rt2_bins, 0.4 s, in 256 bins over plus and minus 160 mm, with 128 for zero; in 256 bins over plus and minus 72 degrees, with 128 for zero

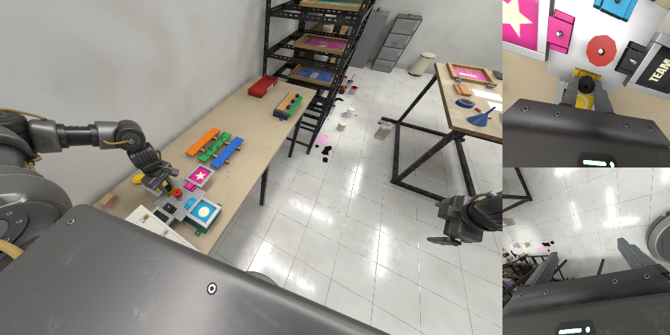R 505 -462 203, 31 -14 -94, -93 17 -33, 110. L 355 497 102, 0 0 -100, -100 7 0, 27. Base. Head 20 52. Camera 121 26 728, 58 21 -78, 34 -94 0

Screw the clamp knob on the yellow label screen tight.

0 128 128 128 128 128 128 0 128 128 128 128 128 144 167 128 128 128 128 128
